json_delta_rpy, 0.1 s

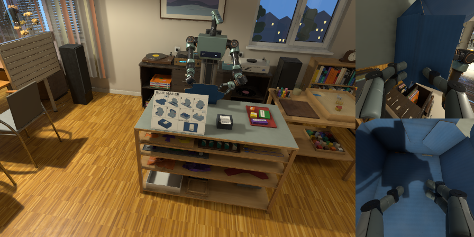R 624 -3 823, 3 67 -75, 99 9 11, 44, tips 0 -31 146, 12 30 147, -12 30 147. L 581 146 896, 9 -82 -56, 9 -55 83, 32, tips 0 25 145, 12 -24 146, -12 -24 146. Base. Camera 2497 37 1754, -83 -13 -54, -18 98 3

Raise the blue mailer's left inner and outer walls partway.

{"right": {"grip": 0.38}, "left": {"grip": 0.26}}
